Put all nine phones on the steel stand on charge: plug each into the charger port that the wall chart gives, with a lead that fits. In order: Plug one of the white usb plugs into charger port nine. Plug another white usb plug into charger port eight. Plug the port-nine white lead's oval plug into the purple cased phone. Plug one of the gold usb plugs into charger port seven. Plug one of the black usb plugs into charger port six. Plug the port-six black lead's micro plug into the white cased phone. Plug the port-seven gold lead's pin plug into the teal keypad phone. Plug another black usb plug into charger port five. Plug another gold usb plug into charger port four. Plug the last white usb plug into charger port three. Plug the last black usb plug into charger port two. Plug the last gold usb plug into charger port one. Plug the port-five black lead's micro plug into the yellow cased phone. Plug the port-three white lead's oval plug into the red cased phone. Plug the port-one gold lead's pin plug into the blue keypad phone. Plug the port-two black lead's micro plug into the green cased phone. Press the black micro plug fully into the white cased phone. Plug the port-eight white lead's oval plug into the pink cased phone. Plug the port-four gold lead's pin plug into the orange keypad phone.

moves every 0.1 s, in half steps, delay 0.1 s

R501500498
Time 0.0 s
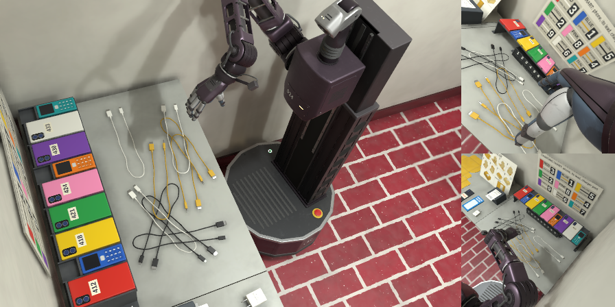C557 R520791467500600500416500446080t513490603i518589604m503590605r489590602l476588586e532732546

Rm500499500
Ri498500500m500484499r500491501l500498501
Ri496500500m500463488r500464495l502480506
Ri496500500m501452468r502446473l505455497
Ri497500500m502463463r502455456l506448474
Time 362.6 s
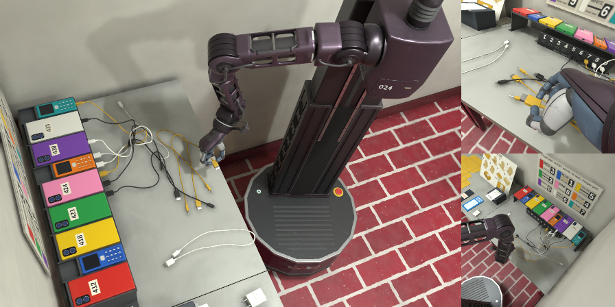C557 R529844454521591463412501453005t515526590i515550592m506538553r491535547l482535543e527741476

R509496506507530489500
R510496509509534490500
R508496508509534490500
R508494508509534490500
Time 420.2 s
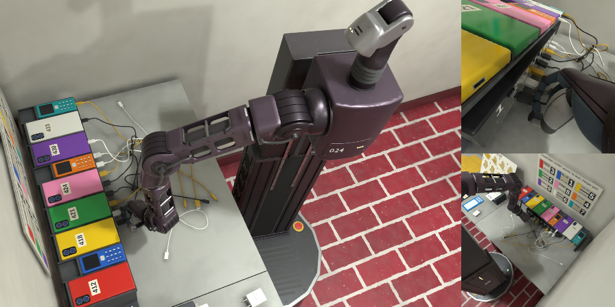C557 R465857407462591484461500592000t515531589i519542590m506537554r492534549l482534544e490754404

R480498481r500501499l500501499
R482498481
R484496482499498502500
hold
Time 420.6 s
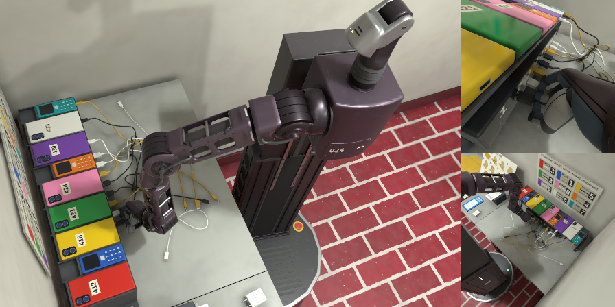C557 R464857406462591484461500592000t515531589i519542590m506538553r492535548l482535543e490754404

hold
hold
R492498492t500506498i498495497r500501500l500500501
R501498498t500501500i498499499m500499504r500500503l500500502
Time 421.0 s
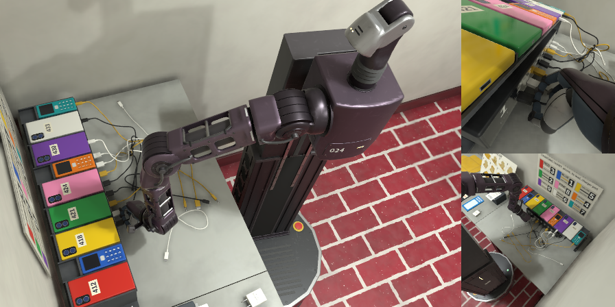C557 R464857406462591484462500592000t515531589i519542590m506538553r492535547l482535543e490754404

R504500502t500497501i497508501m500500505r500498507l501498505
Rt500495502i499509501m500499508r500499505l501498506
Rt500495502i498510501
Ri499505500m500500504r500500502l500499503
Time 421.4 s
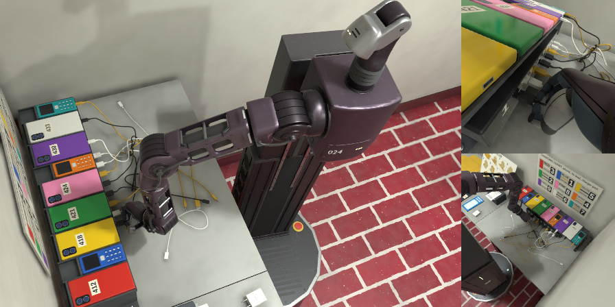C557 R464857406461591483461500592001t515529590i516549591m506537558r492534553l482533547e490754404

R507494503t500499500
R511492505l500500501
R518486508r500500501
R527478509i500499500
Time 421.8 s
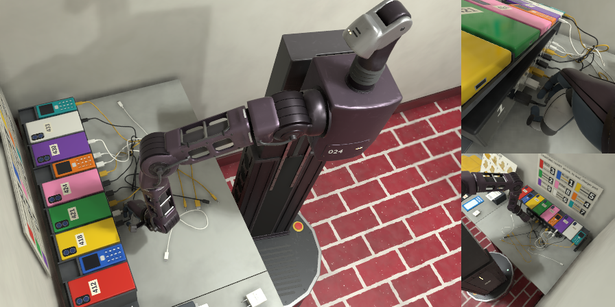C557 R466856407461591483460500592006t514526591i515554591m506537562r492534555l482532550e490753404

R536466513
R542456514
R537458511
R527466507
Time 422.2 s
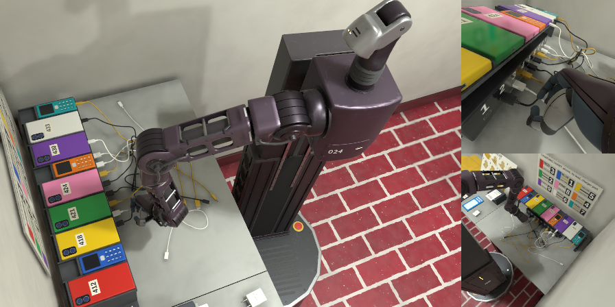C557 R472850409461591483460500592006t515526590i515553591m506537562r492534555l482533550e488747403

R514482504
hold
hold
R503498499 B500501499
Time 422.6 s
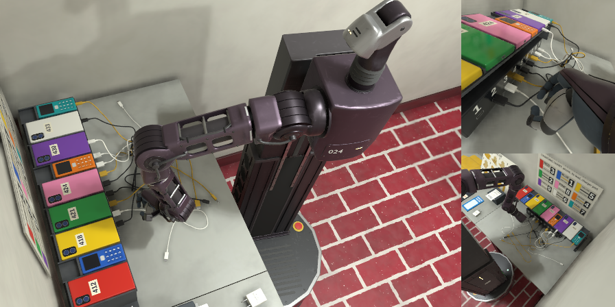C557 R475846410461591483460500592006t515526590i515553591m506537562r492534555l482533550e487744403

B499508493
B497520483
B495535471
B493547461
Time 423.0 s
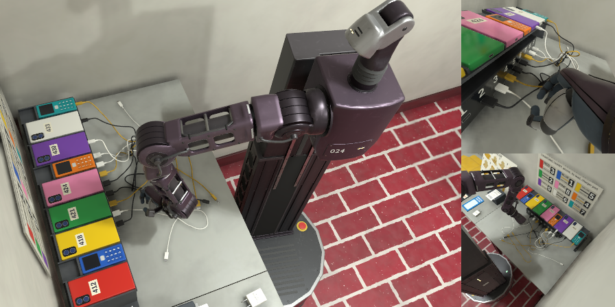C557 R479846416461591485464500593006t515526590i515553591m506537562r492534555l482533550e490744406

B492555454
B492558451
B493556452
B494552455
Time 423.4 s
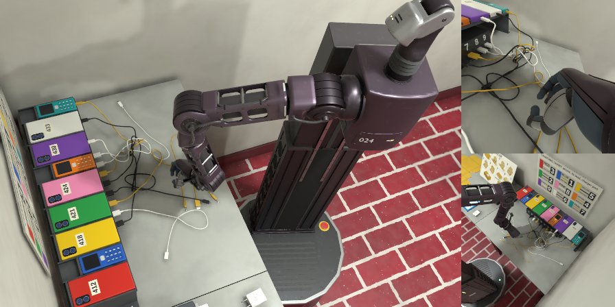C557 R500845442459591490477500597006t515526590i515553591m506537562r492534555l482533550e507744428

B495543463
B495532473
B497517485
hold
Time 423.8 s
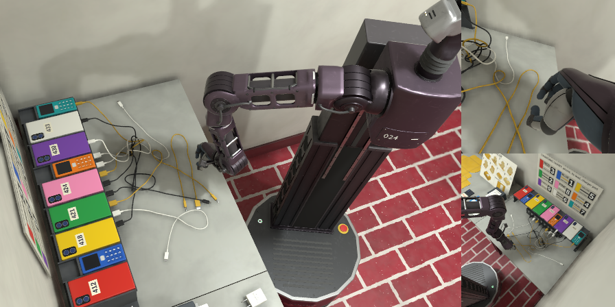C557 R517845457458591494487500599006t515526590i515553591m506537562r492534555l482533550e524744445

hold
hold
hold
hold
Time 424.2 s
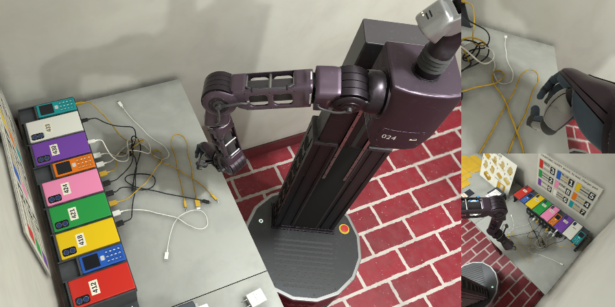C557 R515846457459591495487500599006t515526590i515553591m506537562r492534555l482533550e525744446

hold
hold
hold
R501496494500492500500t499493500i499506500
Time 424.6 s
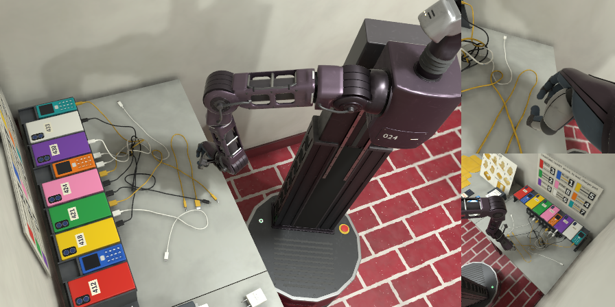C557 R516845457458591495487500599006t515526590i515553591m506537562r492534555l482533550e525744446

R501492490500482500500
R502490488500472500500
R500492486500466500500t500498500
R500494484500462500500i500501500
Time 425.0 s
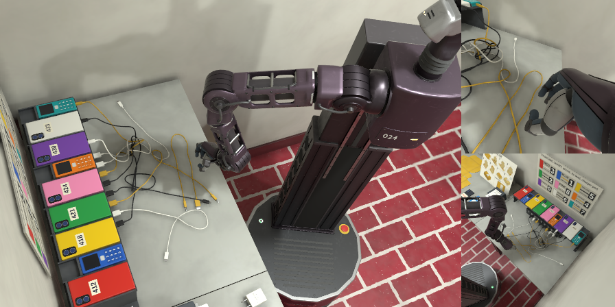C557 R516844455460591489473500596015t514520590i514558591m506537562r492534555l482533550e525743446

R500494484500462500500
R500494486500462502500
R500496486500462502500
R500498486500462500500
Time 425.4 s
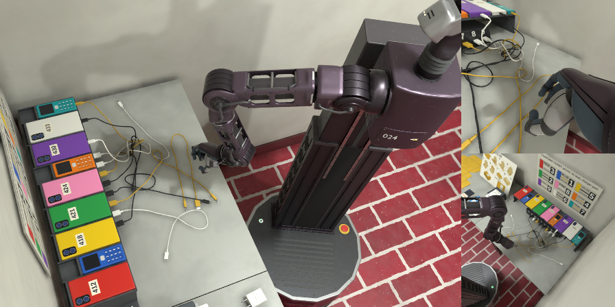C557 R516843452464591478448500585016t514520590i514559591m506537562r492534555l482533550e525743447

R498498486500462500500
R498496486500462500500
R500498486500462500500
R500498486500462500500
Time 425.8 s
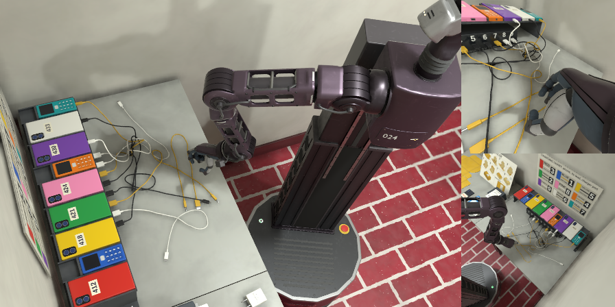C557 R515843449472591469427500568016t514520590i514559591m506537562r492534555l482533550e525743448

R500498484500462500500
R498498484500462500500
R498500486498464500500
R498500486500462500500
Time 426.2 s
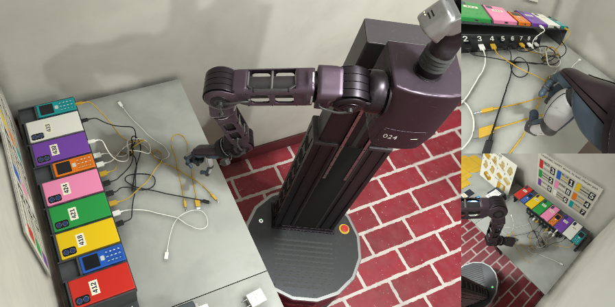C557 R515843445481591463411500546016t514520590i514559591m506537562r492534555l482533550e525742448

R500500486500462500500
R498500484500462502500
R498500484500462502500
R498502484500462500500
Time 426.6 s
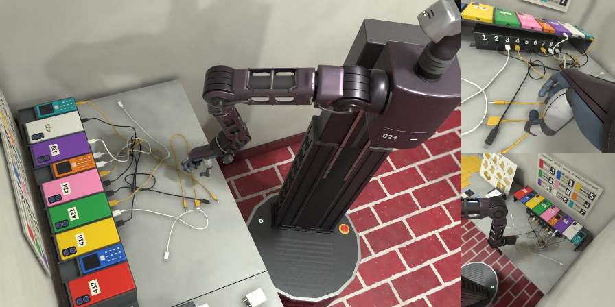C557 R515843442491591459402500520016t514520590i514559591m506537562r492534555l482533550e525742449

R498502486500464500500
R498502484500464500500
R498502484500462500500
R498500484500466500500
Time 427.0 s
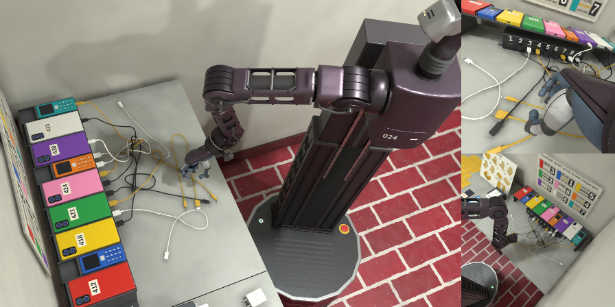C557 R514844439503591458400500494016t514520590i514559591m506537562r492534555l482533550e525742450

R500502486500472500500
R500502488500480500500
R500502488500486500500
hold
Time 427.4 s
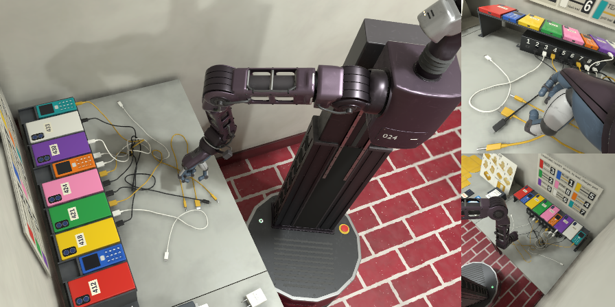C557 R514844437510591459403500475016t514520590i514559591m506537562r492534555l482533550e525742450

hold
R502500498
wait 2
R506514499500502500500t501505500i501495500
R510530499500504500500
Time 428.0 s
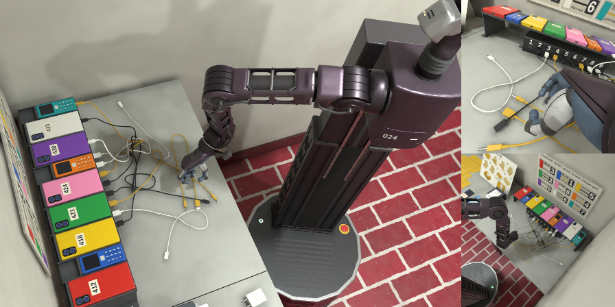C557 R514845436511591459404500474016t514520590i514559591m506537562r492534555l482533550e525742450

R512544500500504500500
R510552501500504500500i500497500
R508550501t500501500
R504542499500502500500t500498500i499500500
